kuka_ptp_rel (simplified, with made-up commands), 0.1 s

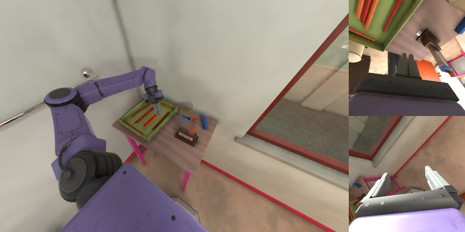R joints 137 136 88 141 43 124 -7, 299 -480 293, 58 -6 -81, -46 -84 -27, 94. L joints 112 80 63 96 85 109 9, 436 378 164, -19 -42 -89, 52 -81 27, 6. Torso joints 773. Base. Head 35 49. Camera 114 45 658, 54 38 -75, 57 -82 0

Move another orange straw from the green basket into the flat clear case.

L: PTP_REL {A1 0.34, A2 2.26, A3 -0.32, A4 2.03, A5 -3.01, A6 -1.58, A7 -1.63}
L: GRIP(8.0)
